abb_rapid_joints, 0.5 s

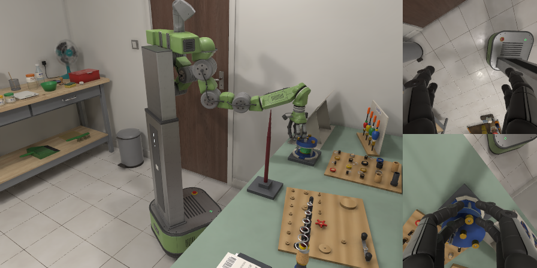R joints 44 12 61 38 57 -144 -63, 442 -548 128, 0 0 -100, 24 97 0, 19, tips 18 -17 146, 18 18 147, -18 18 146, -18 -18 146. L joints 99 -60 96 77 118 150 109, 37 471 124, 0 0 -100, 0 -100 0, 126, tips 18 74 147, 18 -74 147, -18 -74 147, -18 74 147. Torso joints 700. Base. Camera -688 -1599 820, 42 81 -41, 88 -48 -3
T_ROB_R: MoveAbsJ [44.1,11.6,61.2,38.1,56.8,-143.7,-63.4], vmax, fine, tool0;
T_ROB_R: g_MoveTo 19.5;
T_ROB_R: Set_thumb [18.5,-17.5,146.2];
T_ROB_R: Set_index [18.4,18.0,146.7];
T_ROB_R: Set_middle [-18.4,18.3,146.3];
T_ROB_R: Set_ring [-18.4,-18.2,146.3];
T_ROB_L: MoveAbsJ [99.1,-59.7,96.3,76.8,118.3,149.7,109.2], vmax, fine, tool0;
T_ROB_L: g_MoveTo 126.1;
T_ROB_L: Set_thumb [18.4,74.0,146.6];
T_ROB_L: Set_index [18.4,-74.1,146.5];
T_ROB_L: Set_middle [-18.4,-74.1,146.5];
T_ROB_L: Set_ring [-18.4,74.1,146.5];
Set_torso [699.6];
Set_base [0.0,0.0,0.0];

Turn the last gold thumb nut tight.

T_ROB_R: MoveAbsJ [44.5,12.7,59.0,39.6,57.7,-144.8,-74.0], vmax, fine, tool0;
T_ROB_R: g_MoveTo 19.3;
T_ROB_R: Set_thumb [18.5,-17.3,146.2];
T_ROB_R: Set_index [18.4,16.7,146.8];
T_ROB_R: Set_middle [-18.4,17.3,146.3];
T_ROB_R: Set_ring [-18.4,-17.8,146.4];
